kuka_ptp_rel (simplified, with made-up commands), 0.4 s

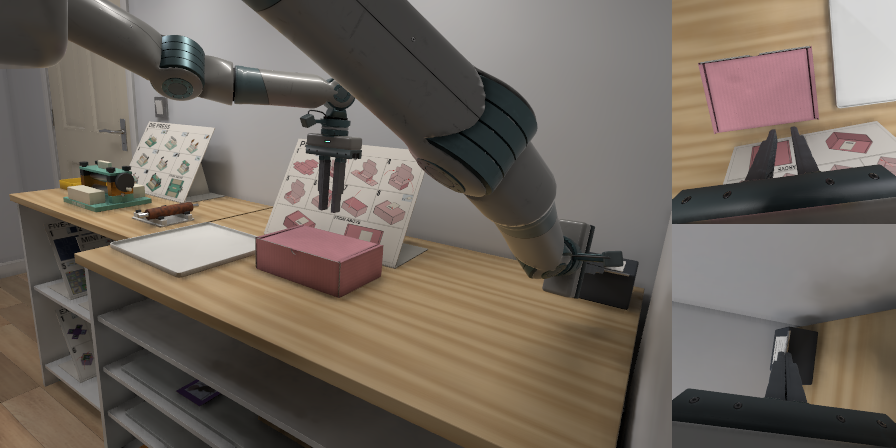R joints 43 37 -65 39 -65 -19 47, 852 -571 86, 93 -24 -29, -30 1 -95, 0. L joints 64 -5 -62 41 52 -90 38, 726 -16 135, -5 1 -100, 3 100 1, 26. Torso joints 907. Base. Camera -125 -638 375, 79 56 -26, 58 -81 4

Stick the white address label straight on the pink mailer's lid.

R: PTP_REL {A1 0.04, A2 1.89, A3 -0.21, A4 3.96, A5 6.53, A6 -0.64, A7 -6.41}
R: GRIP(0.0)
L: PTP_REL {A1 -0.04, A2 0.07, A3 -0.01, A4 0.23, A5 -0.01, A6 -0.08, A7 0.12}
